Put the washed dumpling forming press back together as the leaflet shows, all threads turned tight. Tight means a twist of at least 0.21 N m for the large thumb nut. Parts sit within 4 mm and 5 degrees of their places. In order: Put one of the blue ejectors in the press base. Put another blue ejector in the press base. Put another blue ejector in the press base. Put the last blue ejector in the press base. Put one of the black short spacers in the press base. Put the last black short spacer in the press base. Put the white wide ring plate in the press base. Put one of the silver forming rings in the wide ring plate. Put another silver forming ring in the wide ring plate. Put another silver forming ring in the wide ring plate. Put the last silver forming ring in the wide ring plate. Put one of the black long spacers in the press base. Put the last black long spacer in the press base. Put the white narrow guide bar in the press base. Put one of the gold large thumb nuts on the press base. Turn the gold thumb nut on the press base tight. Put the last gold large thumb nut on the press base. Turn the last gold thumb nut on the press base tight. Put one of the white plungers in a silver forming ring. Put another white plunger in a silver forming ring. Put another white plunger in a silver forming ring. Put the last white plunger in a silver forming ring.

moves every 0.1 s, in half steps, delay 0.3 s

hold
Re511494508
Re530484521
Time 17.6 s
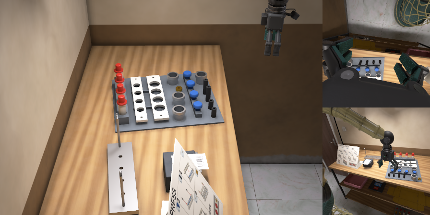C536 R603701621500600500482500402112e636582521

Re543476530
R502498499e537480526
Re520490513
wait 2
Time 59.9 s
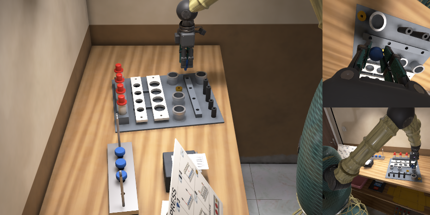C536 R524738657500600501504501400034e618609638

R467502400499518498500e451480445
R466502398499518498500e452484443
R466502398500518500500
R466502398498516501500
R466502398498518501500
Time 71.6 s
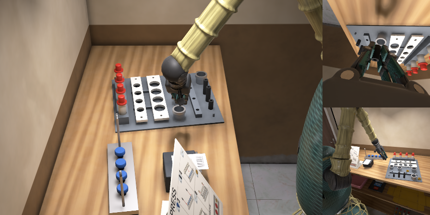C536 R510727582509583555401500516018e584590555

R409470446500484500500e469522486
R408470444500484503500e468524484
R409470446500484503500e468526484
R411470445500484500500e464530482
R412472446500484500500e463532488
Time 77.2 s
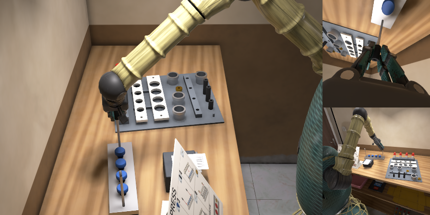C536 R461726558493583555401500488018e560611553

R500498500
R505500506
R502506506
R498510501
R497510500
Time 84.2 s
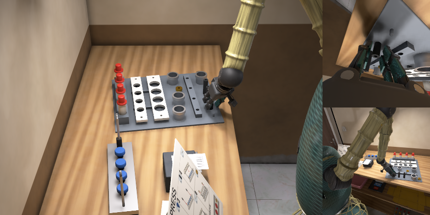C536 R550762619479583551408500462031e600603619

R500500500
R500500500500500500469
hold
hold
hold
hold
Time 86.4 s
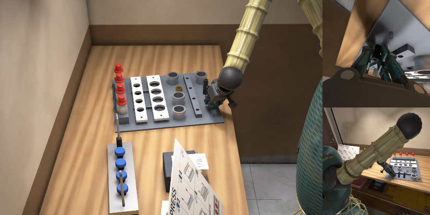C536 R550762619479583551408500462018e616627652

R499456498e540494510
R498426494e547464492
R497406490e552452483
R489402478502502499500e537446472
R478406464e510444460
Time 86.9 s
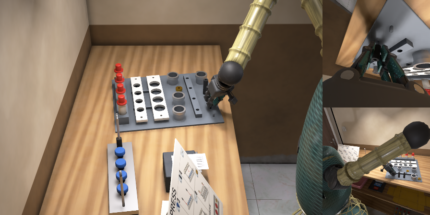C536 R550753619478584550408499461018e626630658

R467422443502504499500e474442449
R457438427500506500500e444446439
R452458416500506500500e424452432
R447474410500504500500e413462428
R444480407500504500500e409470426
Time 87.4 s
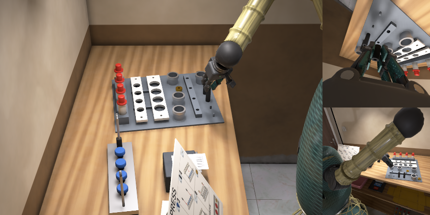C536 R542729605480583551407500464018e626615646

R446480405500506500500e413476425
R447482407e420480425
R447484407497504500500e425484424
R448484409497506500500e430488425
R447482407500506500500e433492425
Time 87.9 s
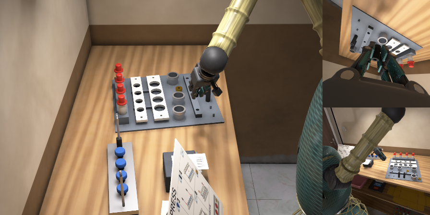C536 R529723582482583553405500468018e602607626

R447482407500504500500e438496424
R447482410498504501500e442498423
R447482410498504501500e445500424
R448482409500504500500e446504423
R448482409500504500500e449508423
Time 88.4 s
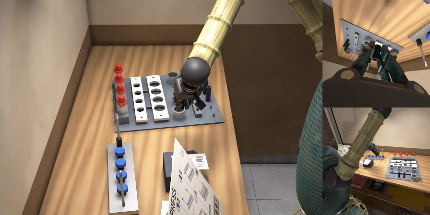C536 R514718557486584553404500474018e584604604

R447482410498504501500e452510423
R447480410500506503500e454510422
R448482409501506502500e455514421
R448482409500504500500e460518420
R448482411500504500500e464520422
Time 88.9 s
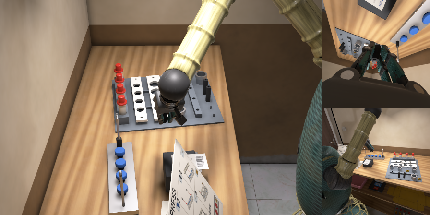C536 R498712530489583554402500479018e570606583

R448480409498504501500e464522419
R448482409500504503500e466524418
R448482409501504502500e466528415
R450482410500504500500e470532415
R449496413498504501500e470540415
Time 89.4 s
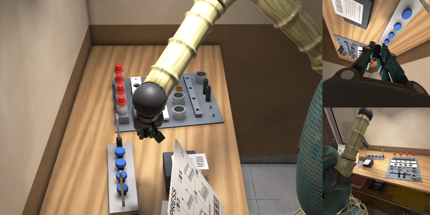C536 R483707505491584554401500484018e559612561

R450516415500504503500e454566429
R462536433501504502500e443582465
R477552462e451576492
R490548487e468552504
R499532498e485526506
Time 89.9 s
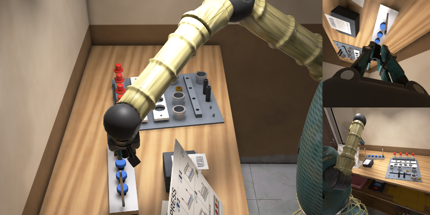C536 R471709484494584555401501488018e548628542

R500518500e494510505
R500510500
hold
hold
hold
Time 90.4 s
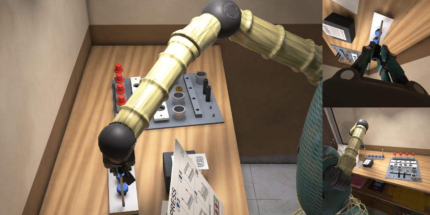C536 R470717483494583555401500488018e543635542

R500500500
R498502504
R496504521
R493506533
R495512526
R499518508
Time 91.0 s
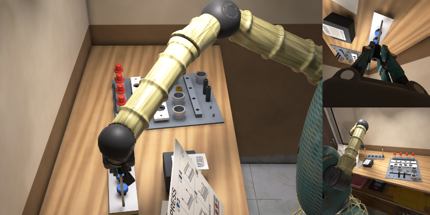C536 R469718486494583555401500488018e543635543

R500520500e494512502
R502518499e494512502
R500514500e496508501
Re496508501
hold
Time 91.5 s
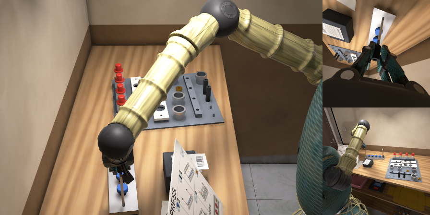C536 R469721488493583555401500488018e543636545

hold
R500510500
R500506500
R500506497
R501506494
R498506497
R492502503
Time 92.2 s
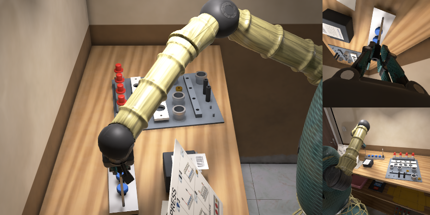C536 R469721488494583555401500489018e543636545

R498498504
R501498504
hold
hold
R500504500
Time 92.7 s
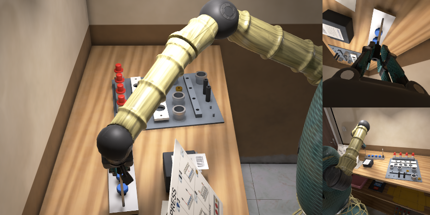C536 R469722487494584554401501488018e543636545

R500506500
R500506500
hold
hold
hold
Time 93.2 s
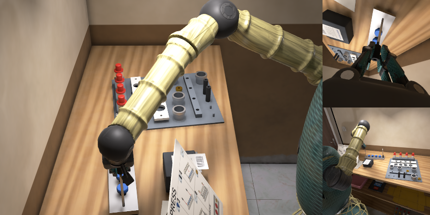C536 R469723488494583555401500488018e542637545

R500508500
R500514500e494510502
R500518500e494512502
R500516500e496508501
R500514500e497508500
R500514500
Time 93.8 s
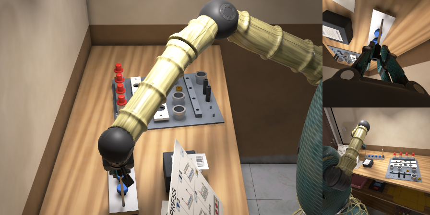C536 R469725488494584555401500488018e542638545

R500516500
hold
hold
R500510497
R501506494
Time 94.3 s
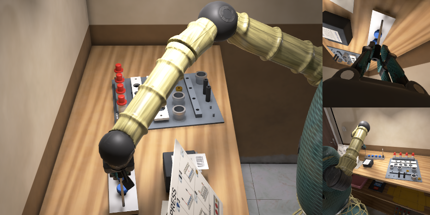C536 R469726487493583555401500489018e541639545

R500504500
R497502510
R495498506
R493498500
R500498500
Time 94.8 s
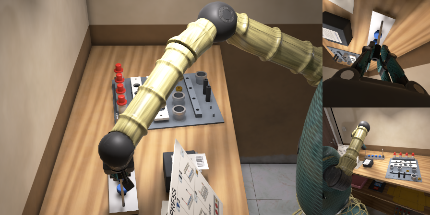C536 R469727488494584554401501488018e541639545

R506500501
R504504502
R498508501e494508502
Re493510500
R498504501
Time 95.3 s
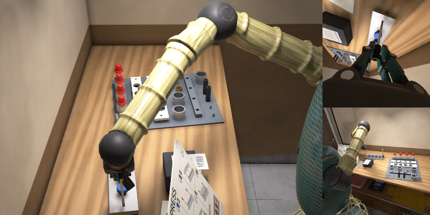C536 R469727487493584554401500488018e542638545

hold
hold
R500526500
R500552500e489526496
R498570501e484536495
R500574503e484536495
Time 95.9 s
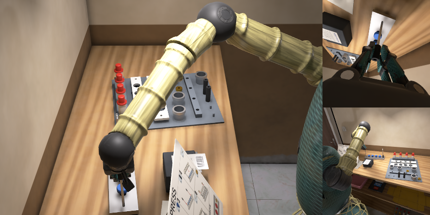C536 R469730488494584555401500488018e541640545

R501576502e484538495
R500576500e484542495
R500566500e485538494
R500554500e489530496
R501536502e493520498
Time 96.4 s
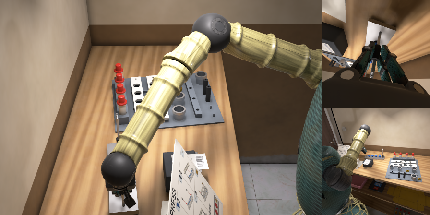C536 R469748488494583555401500488018e536651543

R500522500
hold
R500504500
hold
hold
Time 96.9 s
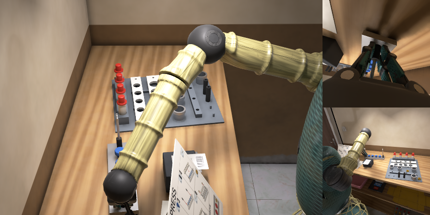C536 R468759488494583555401500488018e534656542

R501504502500500500510
R501504502500500500509
hold
R500502500500500500497
R500502500500500500490
hold
